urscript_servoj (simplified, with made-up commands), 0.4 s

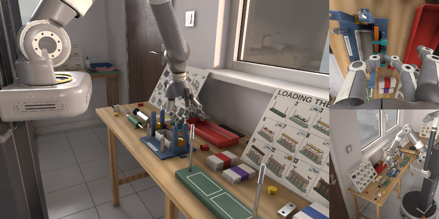R joints -22 34 -1 121 -5 23 -3, 507 166 103, 8 2 -100, 95 29 8, 0, tips 0 -10 175, 30 94 176, 0 6 177, -30 95 176. Torso joints 755. Base. Camera 236 -723 463, 21 92 -32, 98 -22 2
servoj([-0.3761, 0.5998, -0.0209, 2.1049, -0.0851, 0.4070, -0.0553])
rq_move(255)
set_thumb([0.000, -0.010, 0.175])
set_index([0.030, 0.094, 0.176])
set_middle([0.000, 0.006, 0.177])
set_ring([-0.030, 0.095, 0.176])
set_torso([0.755])
set_base([0.000, 0.000, 0.0000])

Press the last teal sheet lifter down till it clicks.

servoj([-0.4567, 0.5912, -0.0337, 2.0964, -0.0868, 0.4274, 0.0053])
set_thumb([0.000, 0.011, 0.164])
set_middle([0.000, -0.027, 0.157])
set_base([0.000, 0.000, 0.0003])
